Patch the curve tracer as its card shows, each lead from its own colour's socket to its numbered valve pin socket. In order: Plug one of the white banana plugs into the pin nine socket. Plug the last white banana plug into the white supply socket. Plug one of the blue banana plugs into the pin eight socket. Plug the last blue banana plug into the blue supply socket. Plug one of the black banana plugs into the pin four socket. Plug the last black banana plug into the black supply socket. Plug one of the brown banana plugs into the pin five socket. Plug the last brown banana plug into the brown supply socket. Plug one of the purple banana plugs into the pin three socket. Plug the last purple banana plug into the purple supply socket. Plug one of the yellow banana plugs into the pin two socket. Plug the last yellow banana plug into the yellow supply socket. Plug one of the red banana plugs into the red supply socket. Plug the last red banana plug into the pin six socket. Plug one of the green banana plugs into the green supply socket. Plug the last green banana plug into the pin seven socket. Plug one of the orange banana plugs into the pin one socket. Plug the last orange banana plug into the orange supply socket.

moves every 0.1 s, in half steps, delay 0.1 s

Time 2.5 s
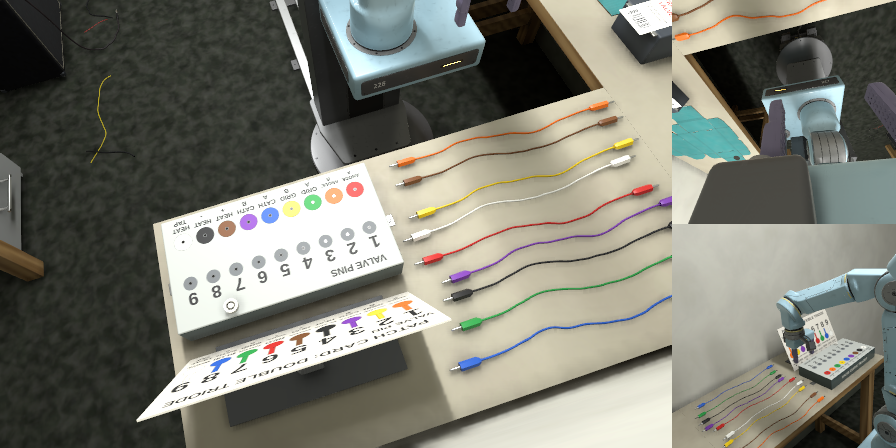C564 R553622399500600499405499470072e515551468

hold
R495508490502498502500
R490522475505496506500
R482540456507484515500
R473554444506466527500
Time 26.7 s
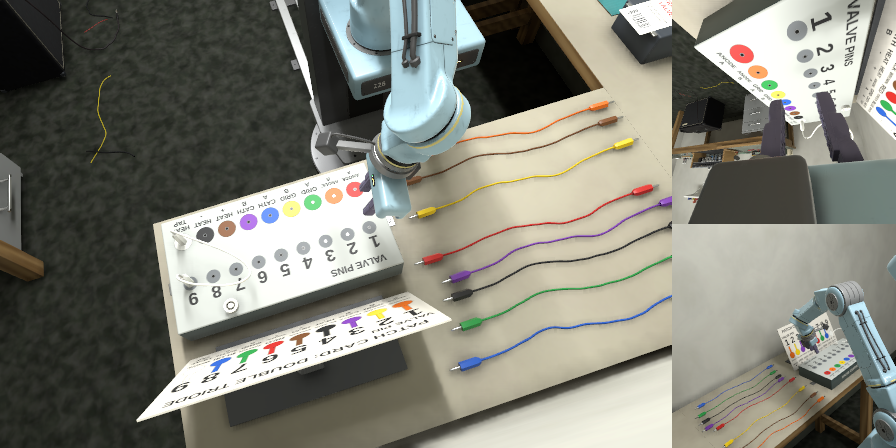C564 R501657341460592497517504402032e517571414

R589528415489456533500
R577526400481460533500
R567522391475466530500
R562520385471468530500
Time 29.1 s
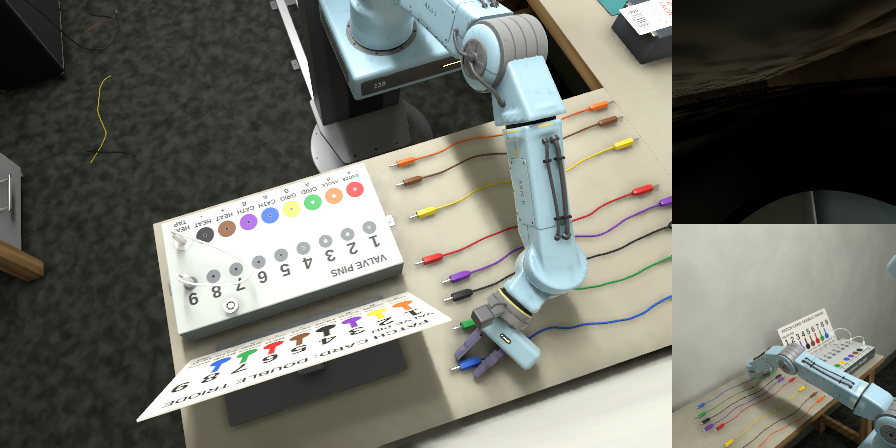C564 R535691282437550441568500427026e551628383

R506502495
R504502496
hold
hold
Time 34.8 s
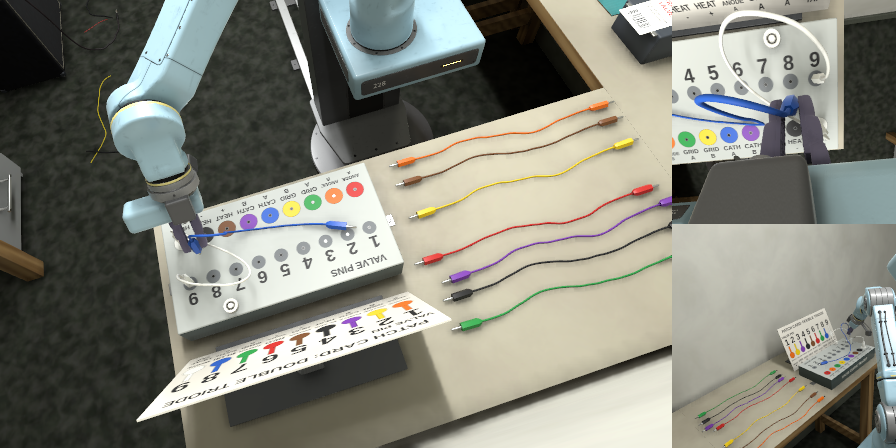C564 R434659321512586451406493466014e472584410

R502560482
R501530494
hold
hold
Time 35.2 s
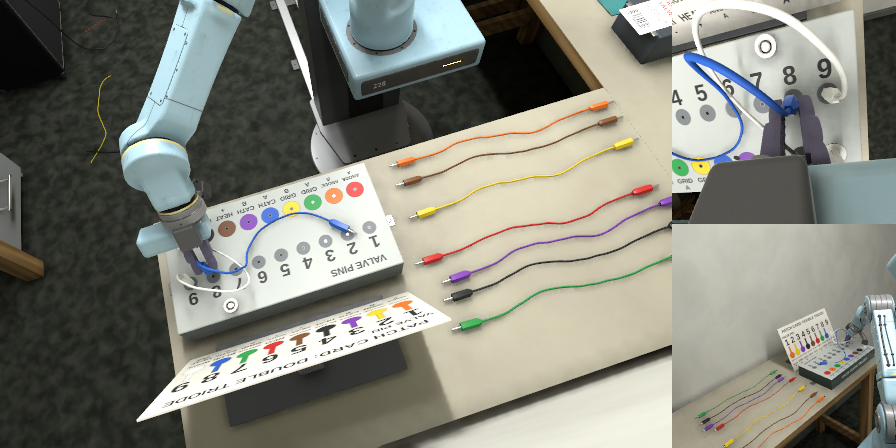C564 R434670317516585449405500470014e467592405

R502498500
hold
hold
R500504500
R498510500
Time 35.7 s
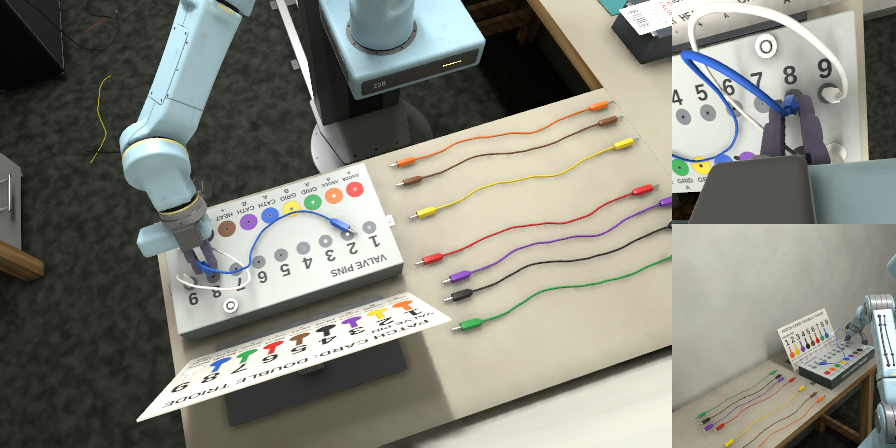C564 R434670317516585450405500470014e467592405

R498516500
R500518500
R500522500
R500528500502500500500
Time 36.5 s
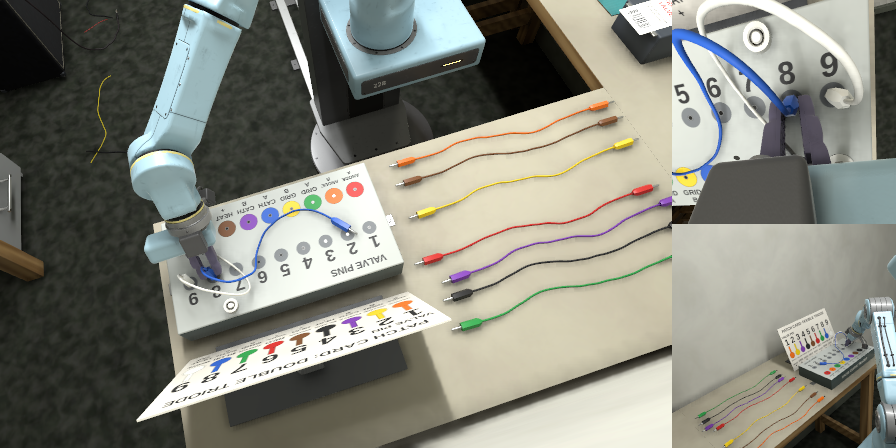C564 R434677317516585450405500470014e465596403

R502518494502500498500
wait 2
R502508498500500498500
R502500500498500500500
R502498500
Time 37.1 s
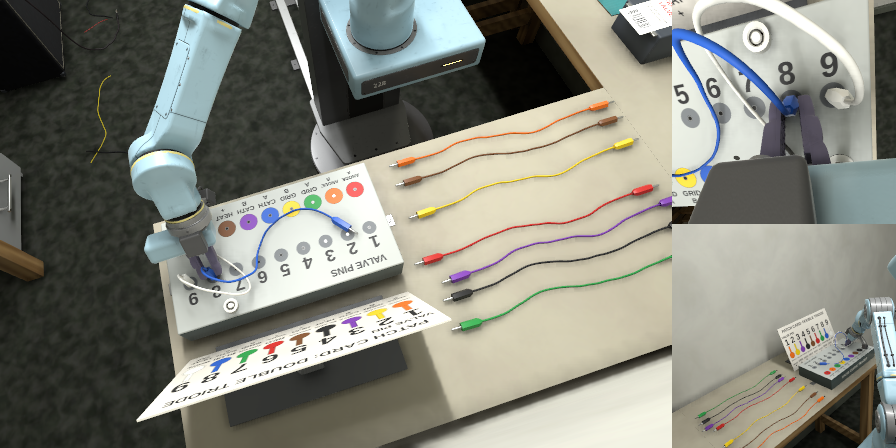C564 R434677317516585450405500470014e465595403

hold
hold
hold
R500496500500500498510
hold
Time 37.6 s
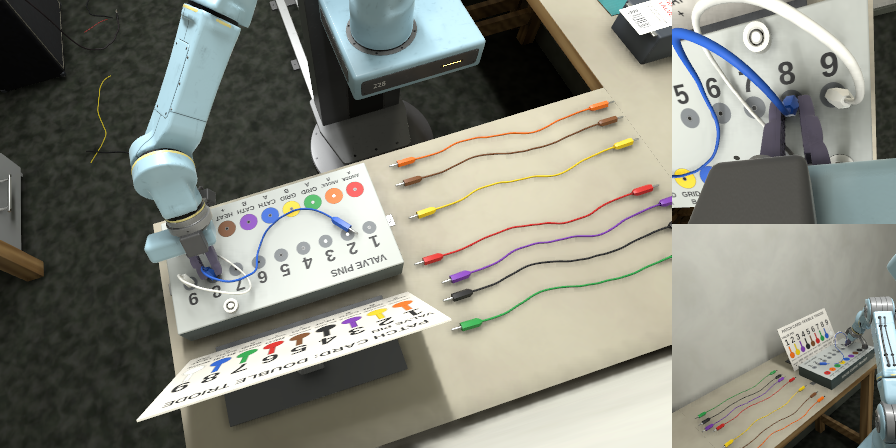C564 R434677317515585450405500470014e465595403

hold
R500500500
R499490506
R499470516
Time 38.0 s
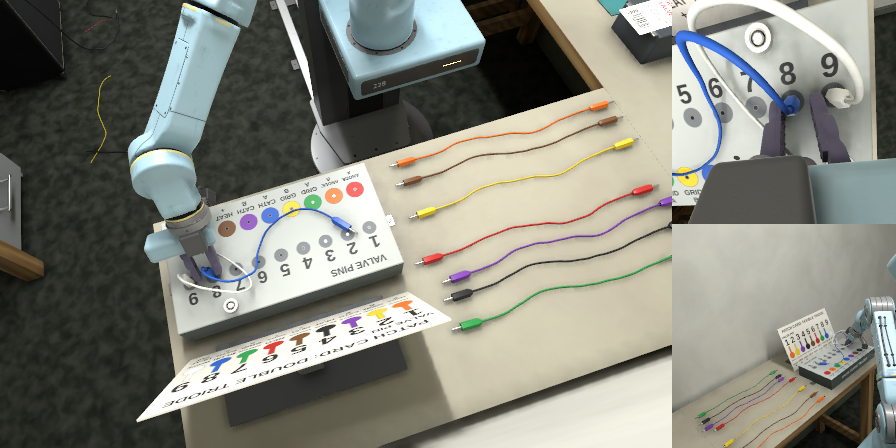C564 R434676317516585450405500470024e465595403

R496446526498508496500
R493426536495522488500
R495422538492536475500e518444546
R497430534491548463500
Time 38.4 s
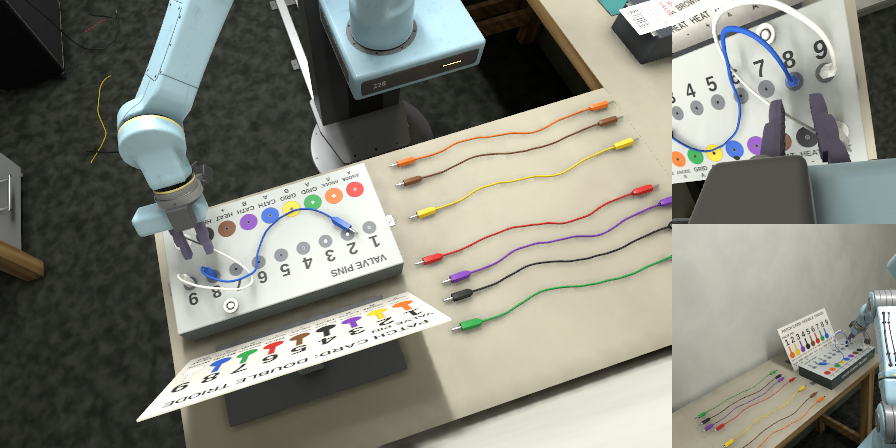C564 R433663324516582446402506481024e467587410

R501442530492552455500
R503446534494552451500
R511448537496550450500
R521454540497548446500
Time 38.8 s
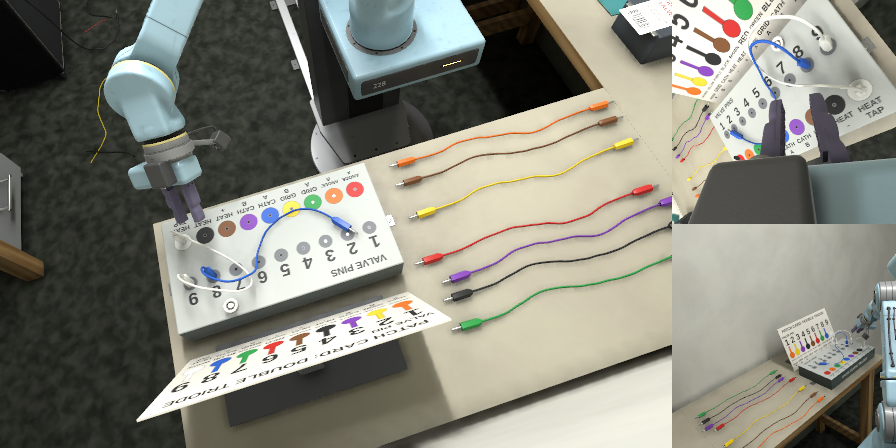C564 R434650331518573434410539518024e470577419

R533466537501544442500
R550480528507538438500
R561496515511532437500
R564504507515530437500
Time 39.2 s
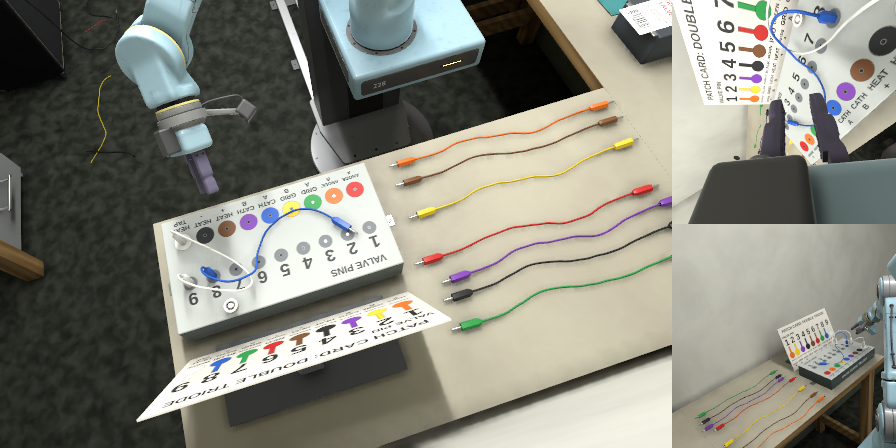C564 R443644338527564428446572544024e475570427

R562510503519526437500
R564514499523524436500
R562518497529522436500
R560518497533520439500
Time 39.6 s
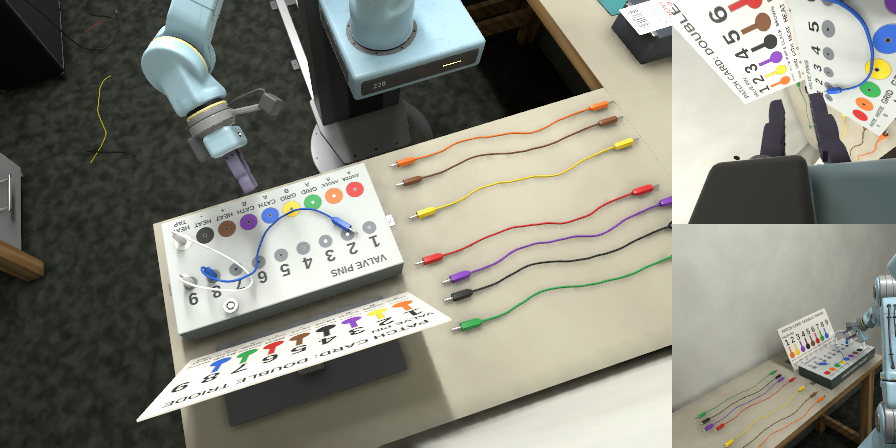C564 R457646339542559431495578563024e477569426

R558518499535520441500
R556520499539520443500
R554524497543518443500
R552530496547516446500
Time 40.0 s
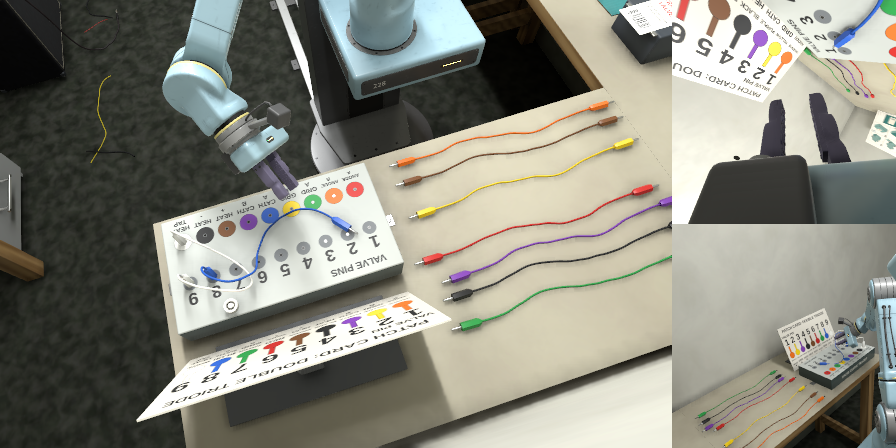C564 R470650339558555439536550579024e479571421

R548536496544514452500
R547550496544512456500
R535556495535508469500
R521554494517504485500
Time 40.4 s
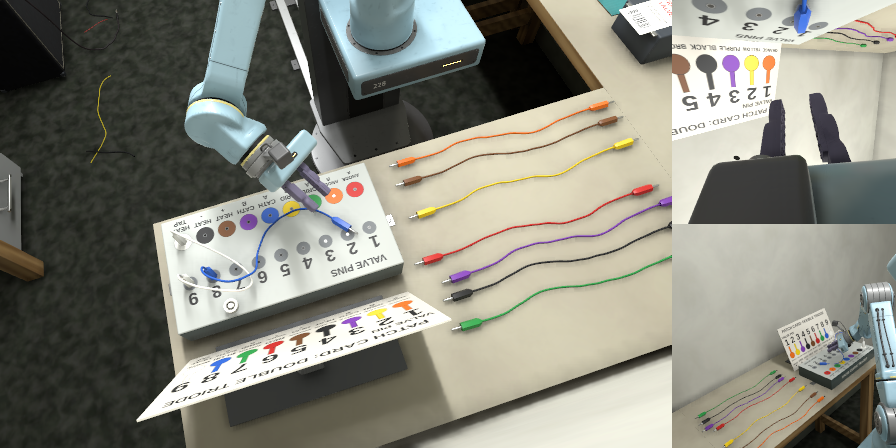C564 R480660338570550450555505583024e479578413

R508538497
R502518498
hold
hold
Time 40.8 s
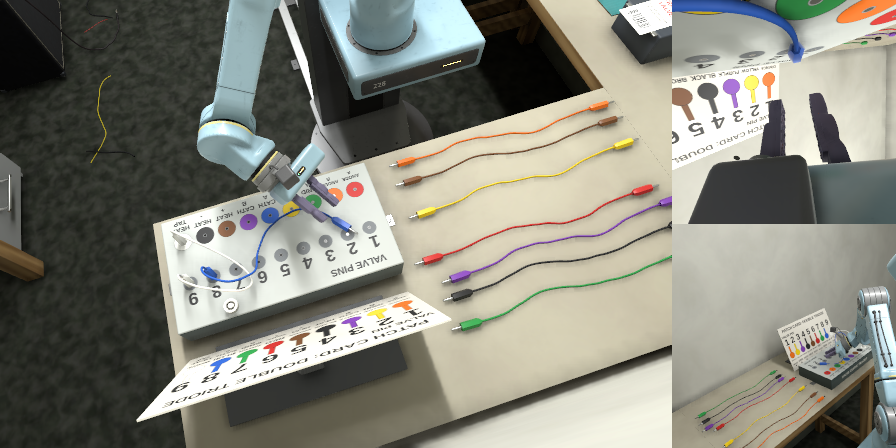C564 R482666337572550451556500583024e478582408

R510512497
R523528492500502500500
R527540490
R521542494500502500500
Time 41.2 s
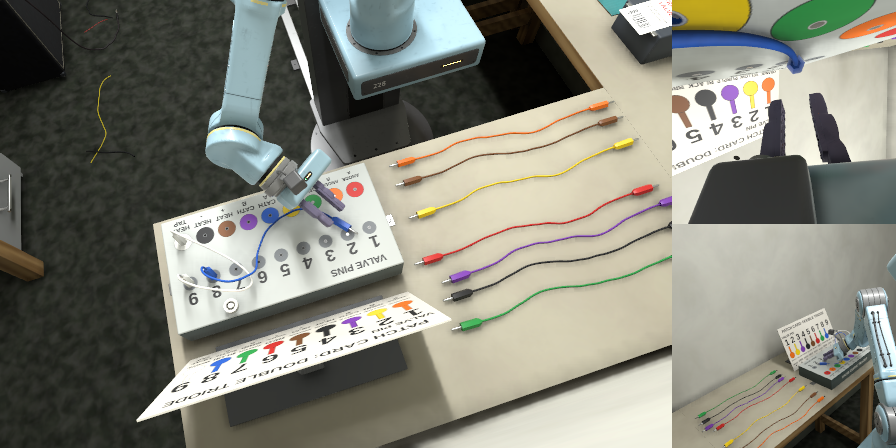C564 R485670336571550451557500582024e478584406

R510536497
R504526498500500500494
R502514502
R502502504
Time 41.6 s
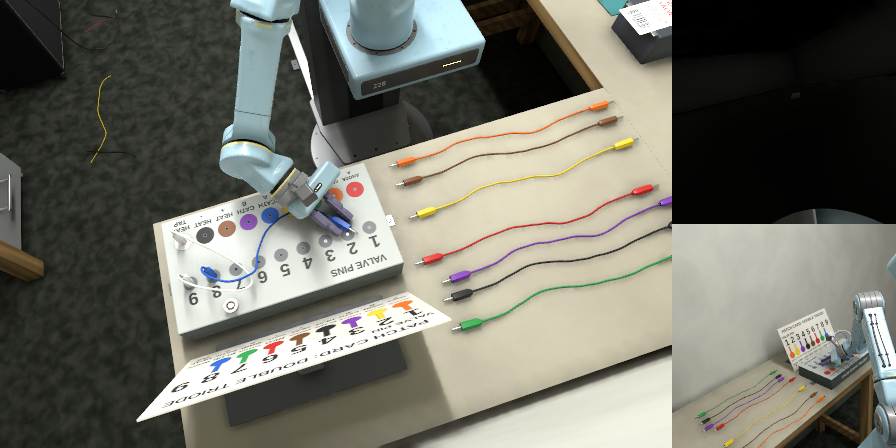C564 R487677335571550450557500582021e478588403

R502502504
hold
hold
R502502502502500500482
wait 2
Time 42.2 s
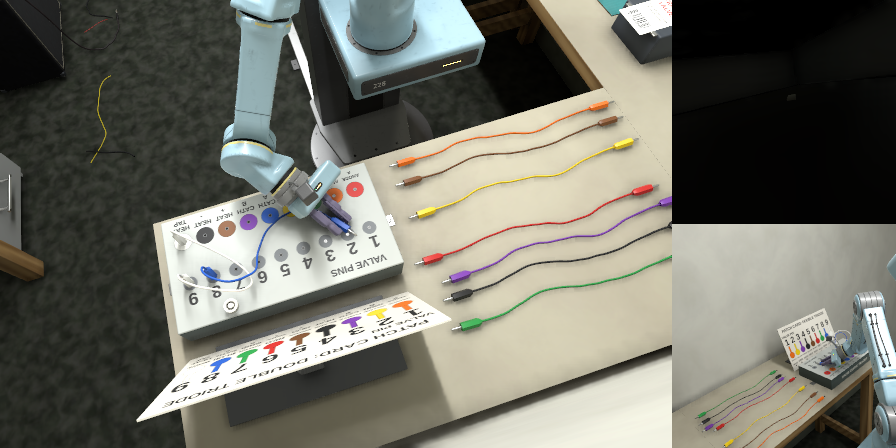C564 R488677335571550450557500582018e478587403

R500502502500500500500
hold
hold
hold
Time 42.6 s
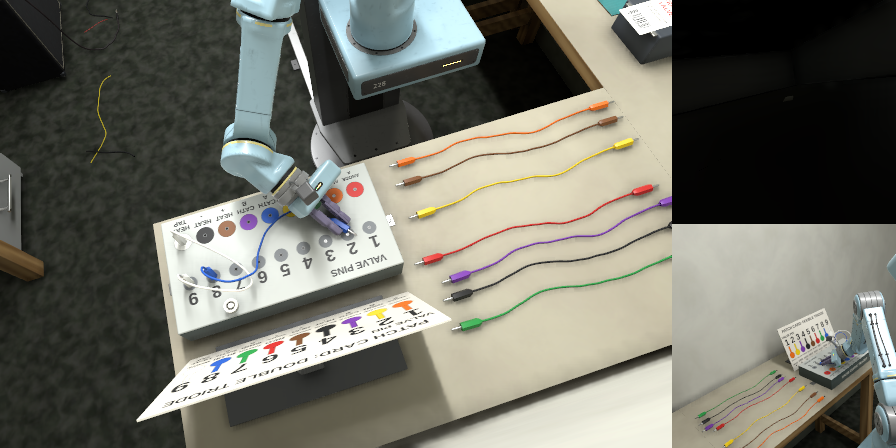C564 R488677336571550450557500582014e478587403

hold
R500478502496498504500
R500454502489496511500
R500442504476488526500
R498448504464480541500
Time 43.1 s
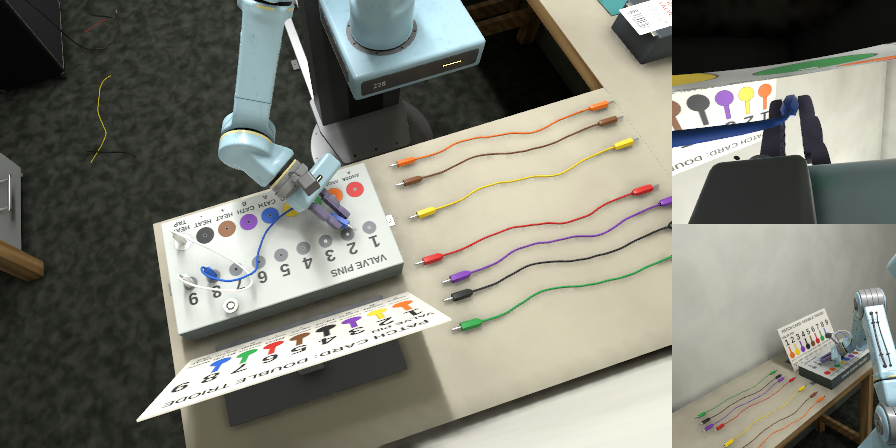C564 R488671336569551449555509583014e480584405

R493452507460474551500
R489452513457472555500
R485456515459472557500
R480460518461472559500
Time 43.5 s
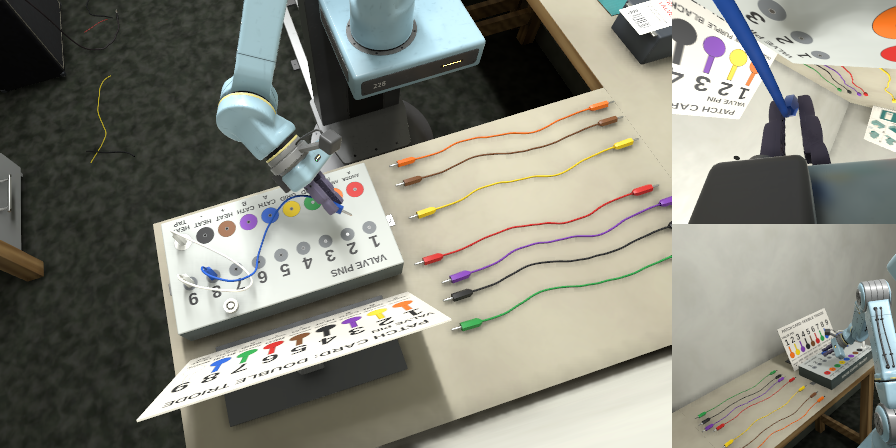C564 R486660338558559444526552582014e484574415

R476464520465472559500
R472466522467470559500
R468468523469468560500
R466470525473466562500
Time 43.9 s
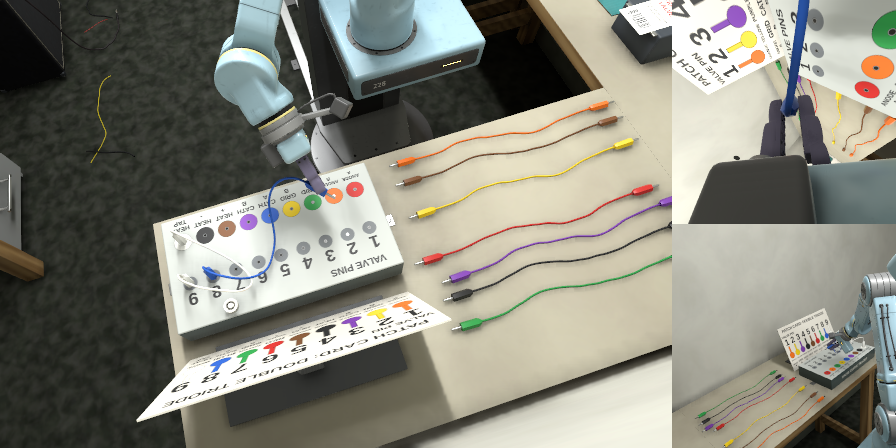C564 R480652343543567439479573565014e489566426

R462472525477464562500
R460476525481462561500
R454484522483460561500
R448492518485458561500
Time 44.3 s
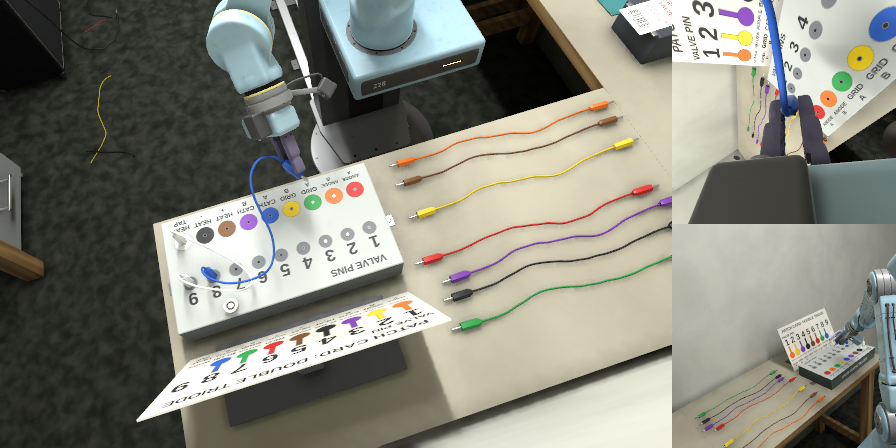C564 R471647348528573437432561540014e491561435

R449508506491452559500
R454526494495448556500
R463542489500446550500
R471552488502444546500
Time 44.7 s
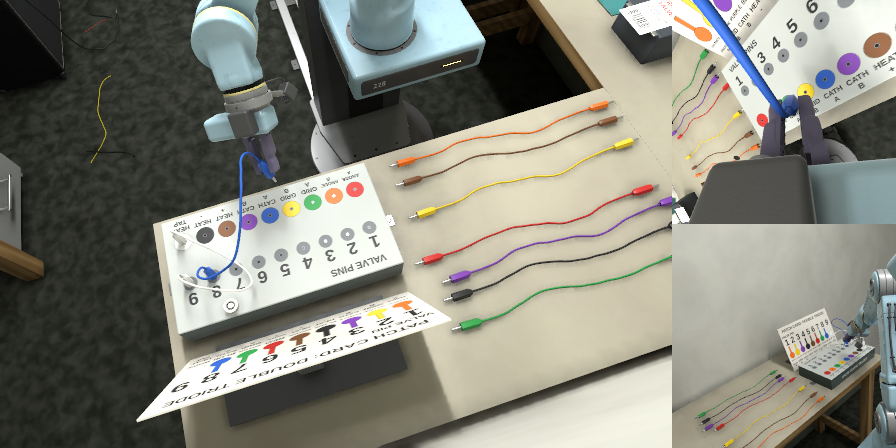C564 R461650349518579441403525505014e489561435

R479564486503448538500
R487574487506458529500
R493568489505476514500
R499554494502492504500
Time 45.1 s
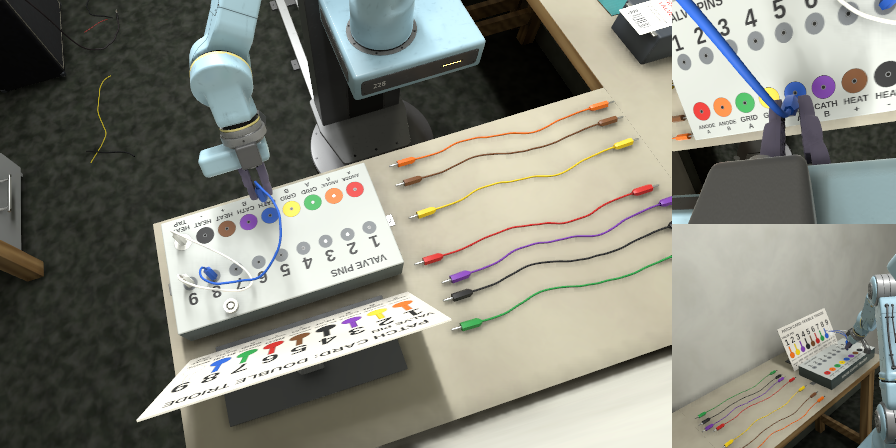C564 R457664346516585450405501470014e482568426

R500528498
hold
hold
hold
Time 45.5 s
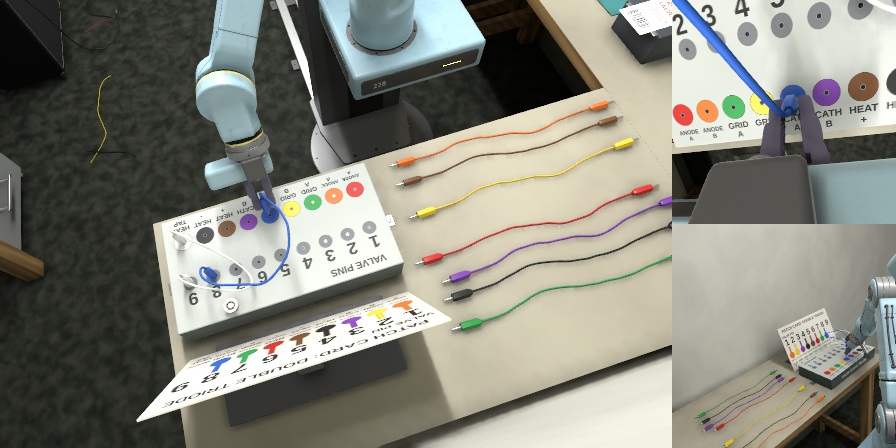C564 R457670345516585451405500469014e479571422

R500500500
hold
R500504500
R498510502
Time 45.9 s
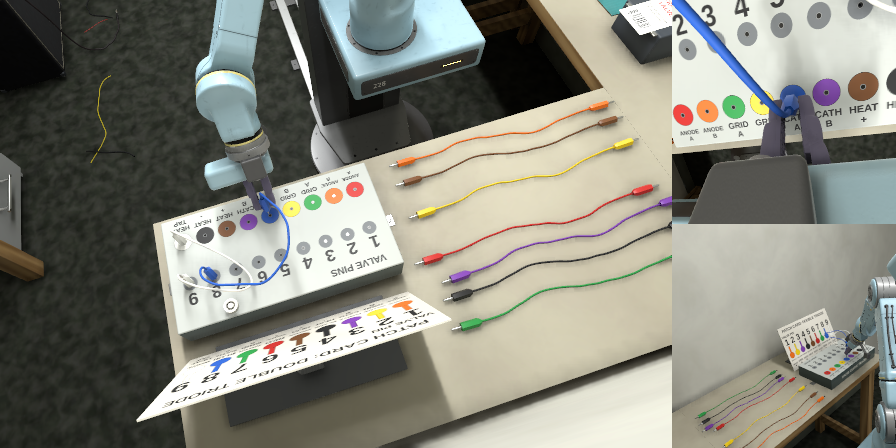C564 R457670345516585451405500469014e479571422

R498514502
R498516500
R500520500
R500524500
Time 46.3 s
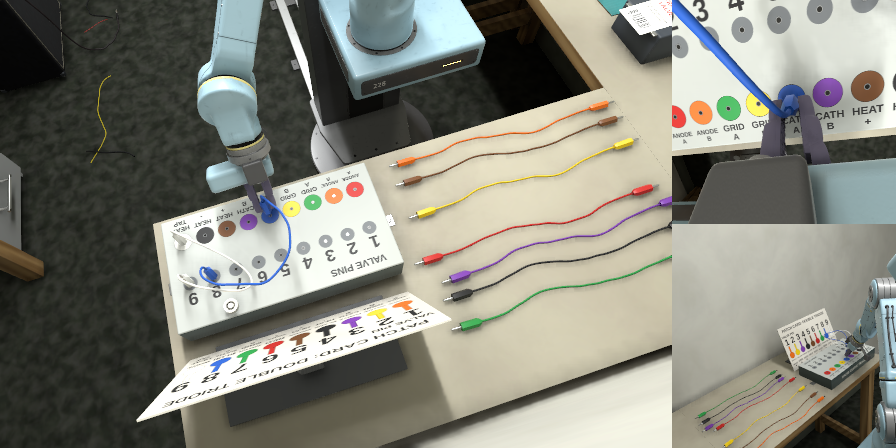C564 R457673345516585451405500469014e477572421

R500526498
R500532496502500500500
R501528494
R501526494504500498500
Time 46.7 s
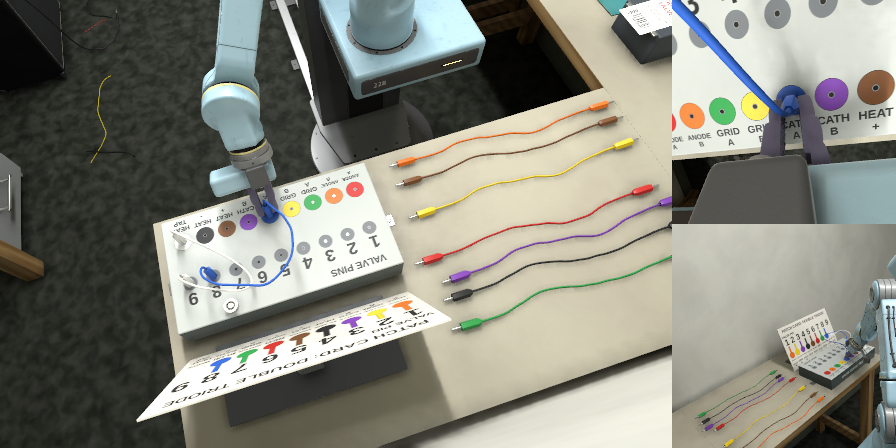C564 R457676345516585450405500469014e475574420

R500518496
hold
hold
R500512498502500500500
R498502500500500500500
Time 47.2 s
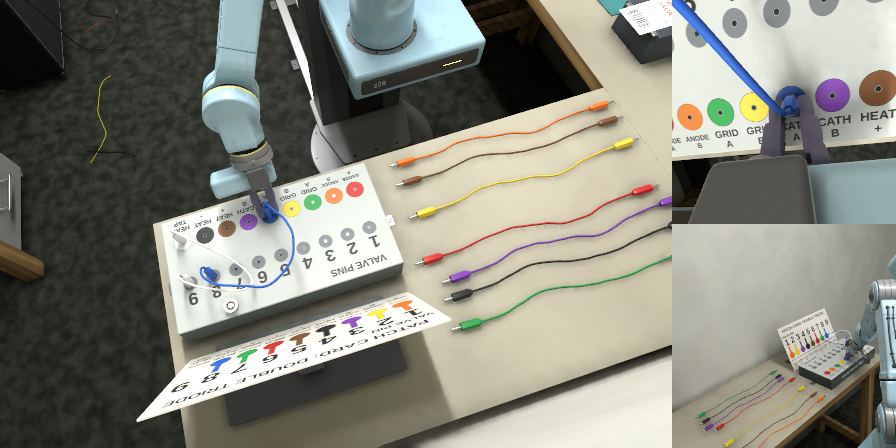C564 R457677345516585451405500469014e475574420

R498496502
hold
hold
R498496502498500500510
hold
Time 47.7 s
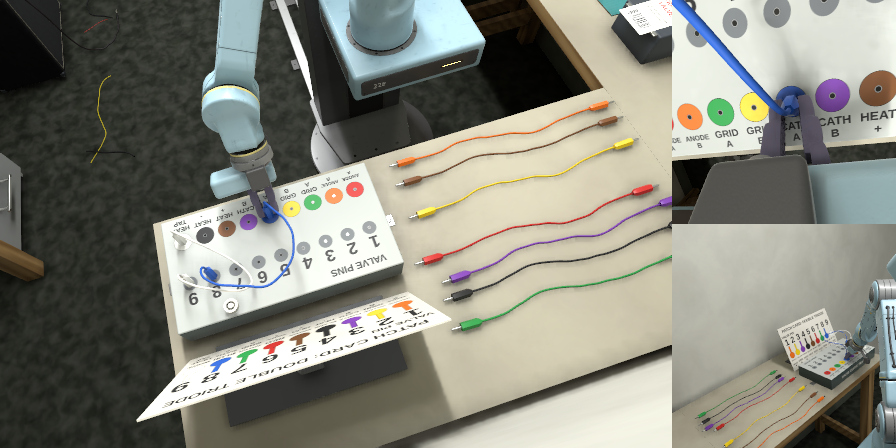C564 R457677345516585451405500469014e475574420

hold
hold
R498494502
R497476512
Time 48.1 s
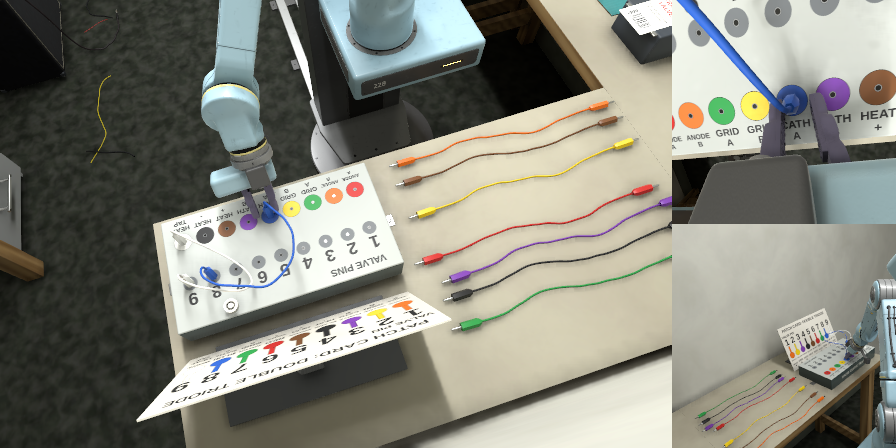C564 R457676346517585450405500468024e474574421

R496452522500500502500
R493422536498500506500
R489402541497496510500
R487388541503484516500
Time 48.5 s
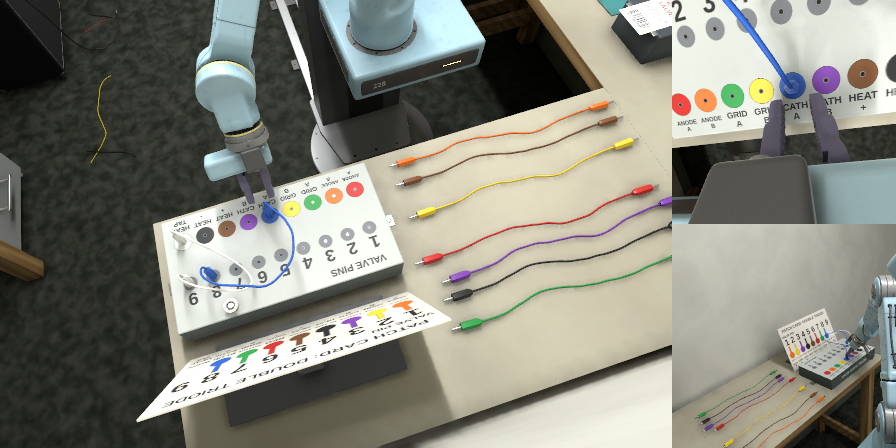C564 R456666350515585449405498468024e479568427

R493382534510472521500
R516384521514464525500
R545408510520458526500
R581456491530450523500
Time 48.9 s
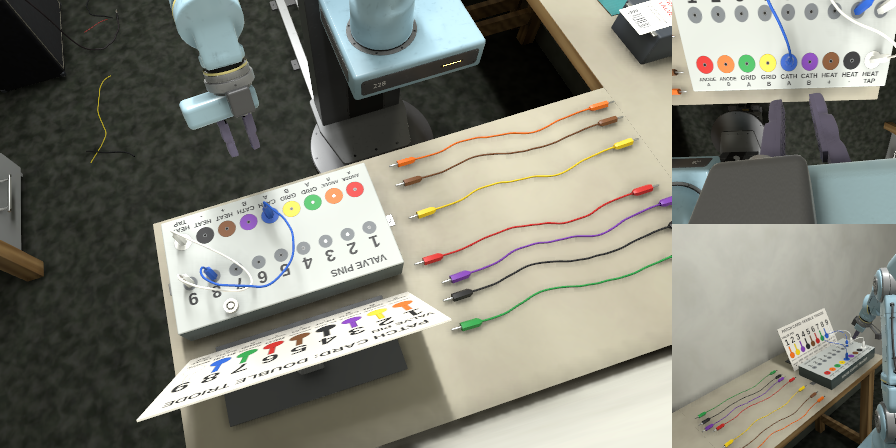C564 R456641358511589456414486452024e491559440

R606502475537444519500
R617528464540440521500
R617532466538442525500
R613534465534444531500
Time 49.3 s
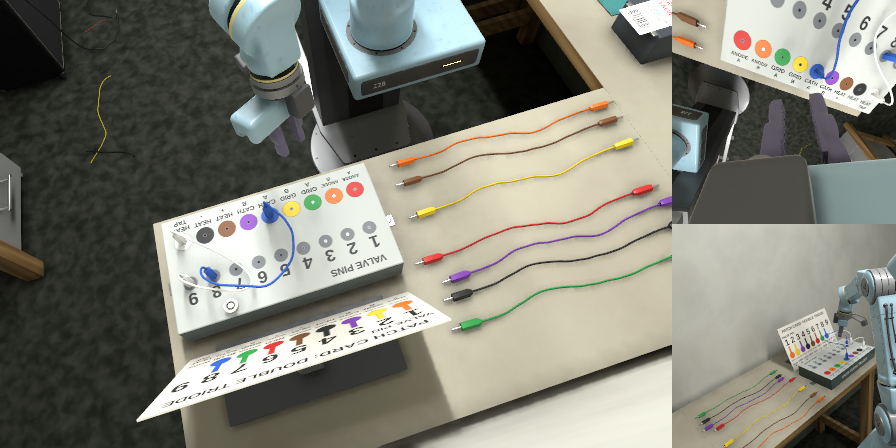C564 R476638353507598484443491419024e498560434

R611534465529446537500
R610536461523448540500
R608538457518452546500
R600542452510456549500
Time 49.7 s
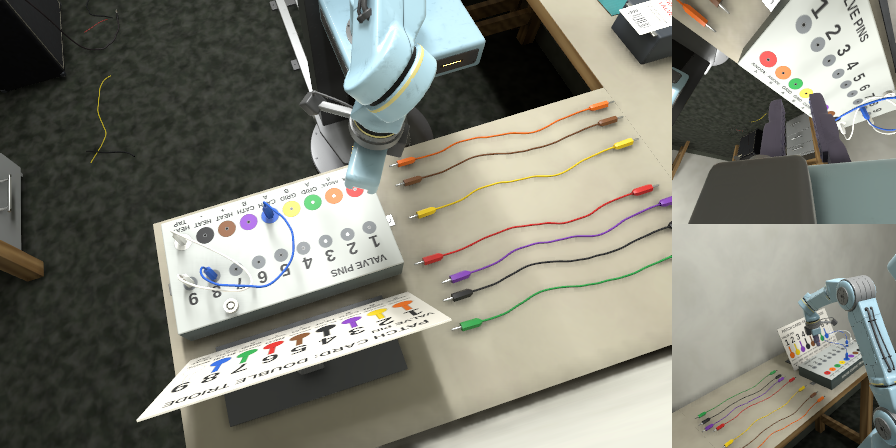C564 R501645345482598505482502402024e511567419

R599546446504460552500
R589550441497464554500
R588556433491466557500
R584560433483472557500
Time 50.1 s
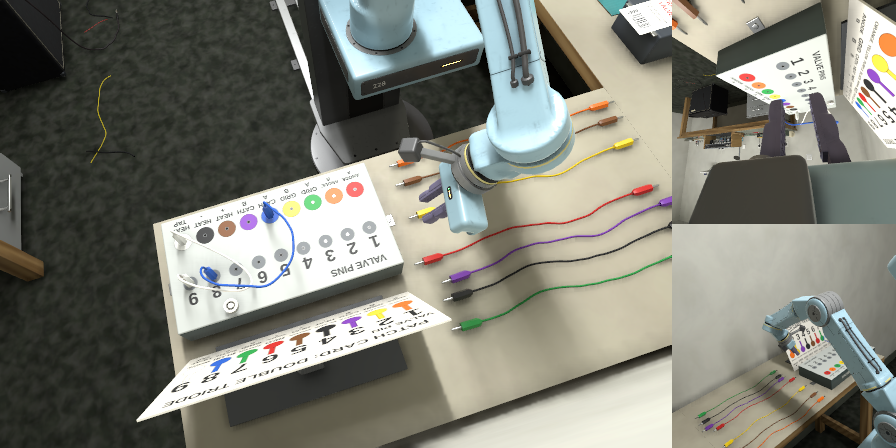C564 R523655333445583498511505401024e532579406

R580566434479476554500
R563576445482482543500
R540582457488488527500
R514572475495494514500
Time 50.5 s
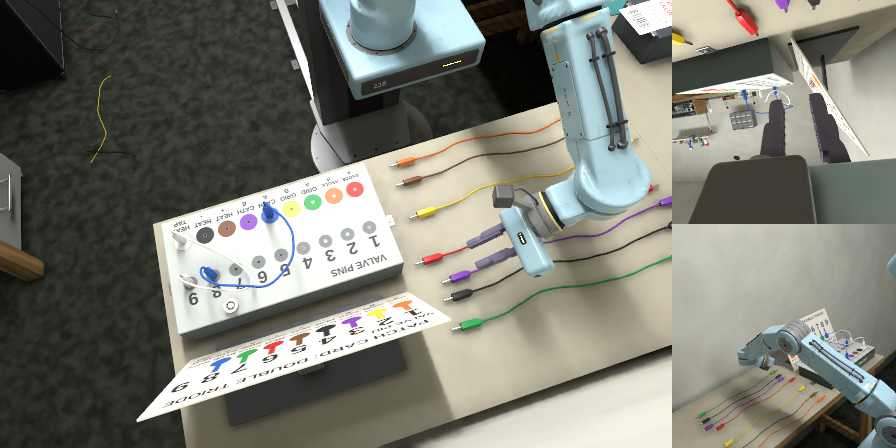C564 R540669320420555477528500404024e557601398

R499554490
R494528498
hold
hold
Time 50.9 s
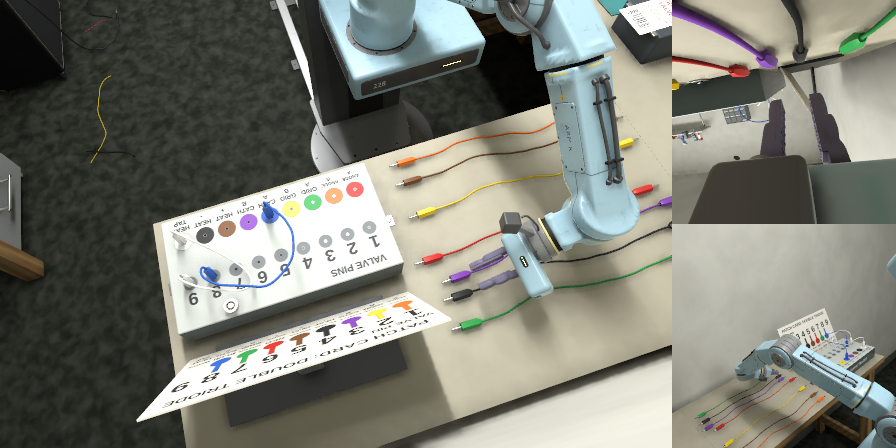C564 R542681316417550474530500405024e561612394

hold
R487512489
R478524480
R474536478
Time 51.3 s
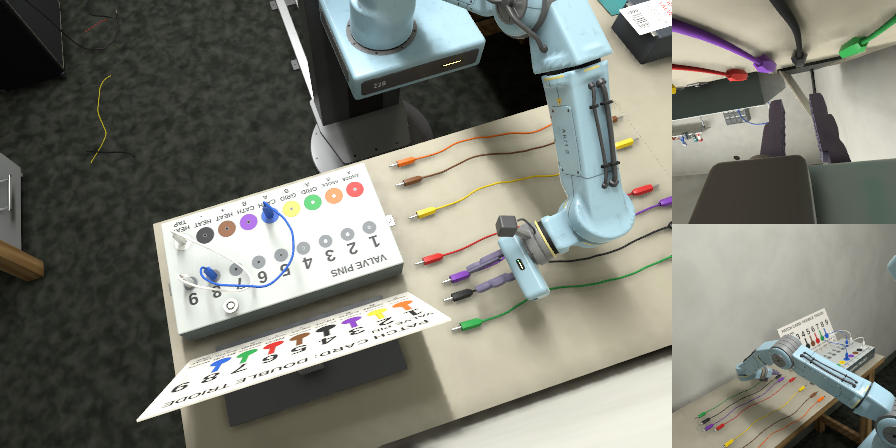C564 R540683315417550474530500405024e560612394

R479542482
R489538489
R496526496500500500494
R500512496
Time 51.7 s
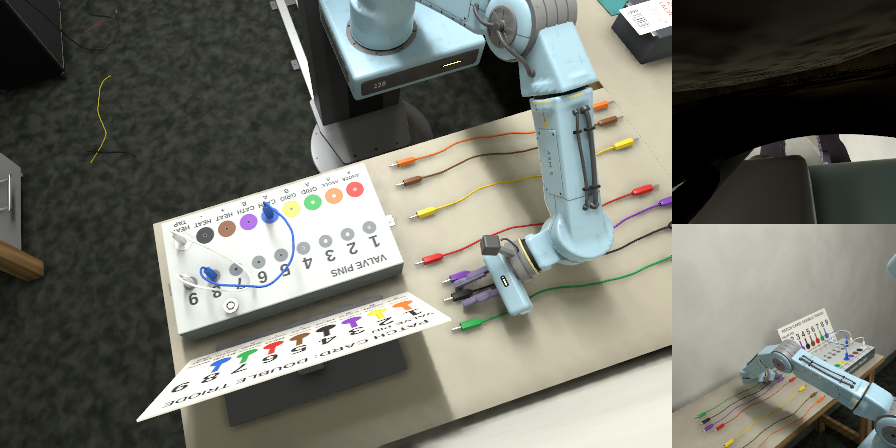C564 R537691312417550474530500405024e559619390

R502506494
R502500496
hold
hold
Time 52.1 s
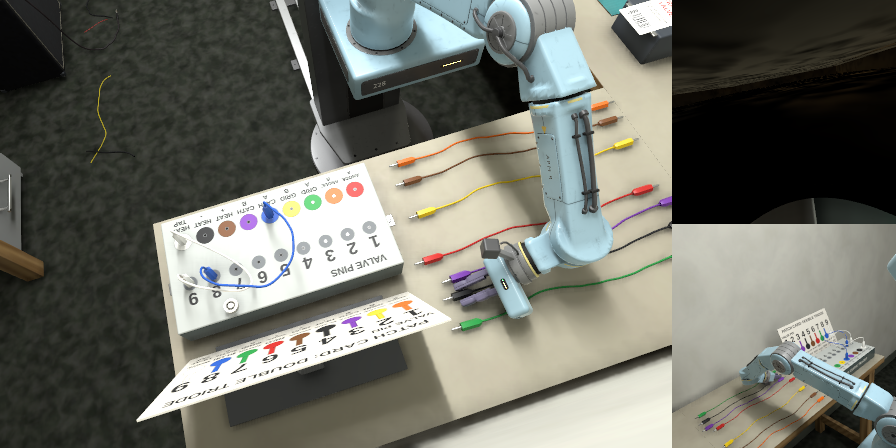C564 R537692311417550474530500405018e559621389

R500500500500498500483
hold
hold
hold
hold
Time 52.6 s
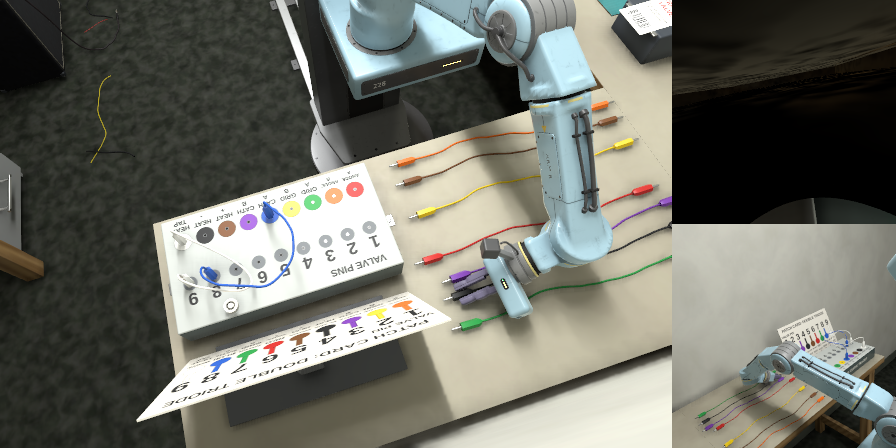C564 R537692311418550473531500405014e559621389

hold
hold
hold
R500478500498502498500
R498452502499504494500
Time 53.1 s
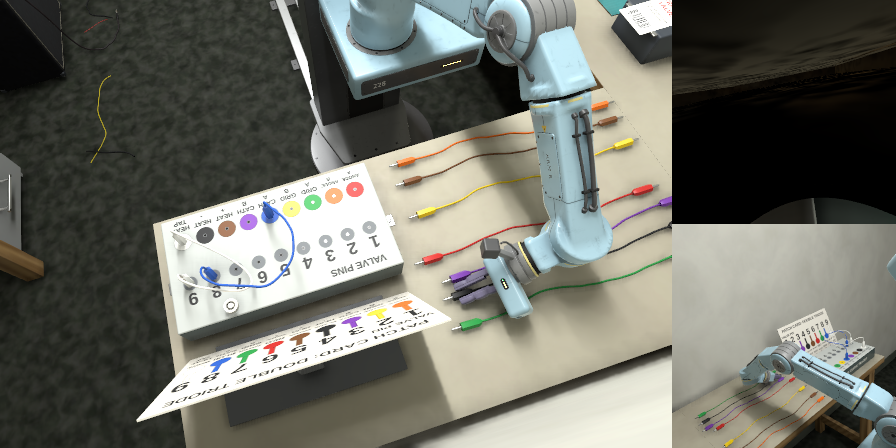C564 R537691311418550473531500405014e559621389

R491426513508510479500
R482416529517520461500
R464416549522530450500
R454430566527536444500
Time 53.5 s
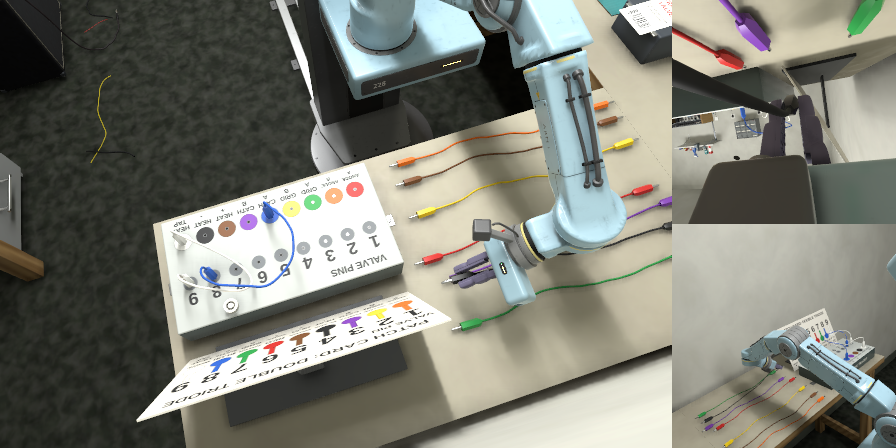C564 R534675315427567486520502402014e551607392

R447440578525542444500
R441446583519548445500
R435448587508554447500
R431452581498556450500
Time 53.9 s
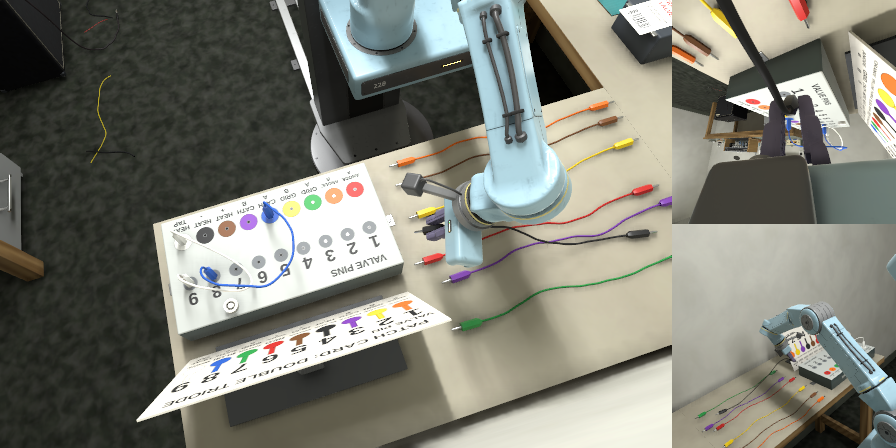C564 R521662333462591516491514401014e530588397

R424462566488558457500
R413470551481562462500
R407478534473562468500
R406488516466560473500
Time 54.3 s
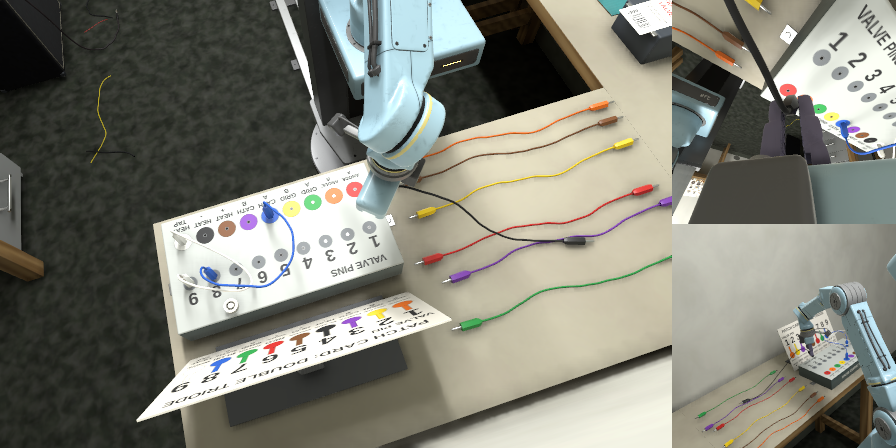C564 R504655346500599513453512413014e509572411

R405494502462558475500
R405500490458556476500
R414508469456550476500
R424518447454546476500
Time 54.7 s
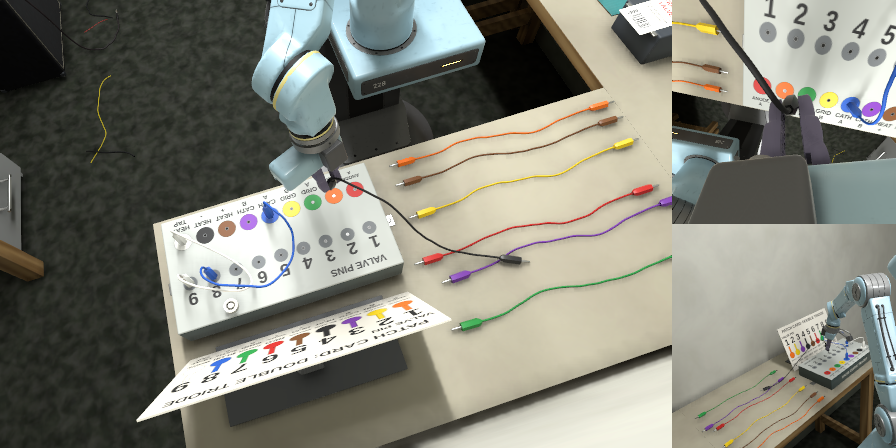C564 R484654346518596480421501438014e496565423

R439540433461534481500
R464560427475520486500
R485564443487510493500
R498554472
